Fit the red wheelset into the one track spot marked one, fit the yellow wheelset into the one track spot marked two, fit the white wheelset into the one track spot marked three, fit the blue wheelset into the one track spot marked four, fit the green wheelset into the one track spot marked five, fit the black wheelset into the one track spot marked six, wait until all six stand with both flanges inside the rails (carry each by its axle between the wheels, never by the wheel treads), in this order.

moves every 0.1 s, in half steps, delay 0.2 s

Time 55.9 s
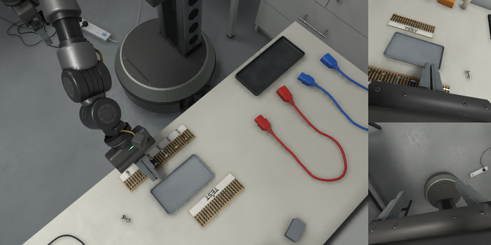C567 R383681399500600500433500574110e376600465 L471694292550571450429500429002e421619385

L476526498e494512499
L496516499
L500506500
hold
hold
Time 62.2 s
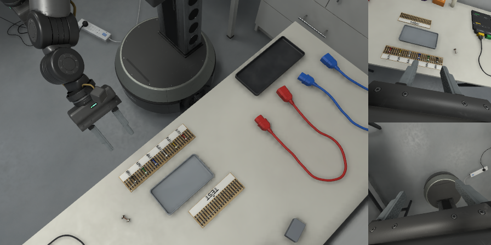C567 R383681399500600500433500574110e376600465 L454677311547571448426500433050e423599407

hold
hold
hold
hold
hold
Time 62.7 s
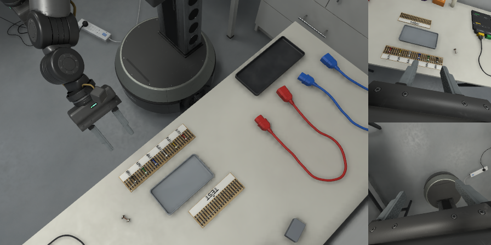C567 R383681399500600500433500574110e376600465 L454677311547571448426500433050e423599407

done
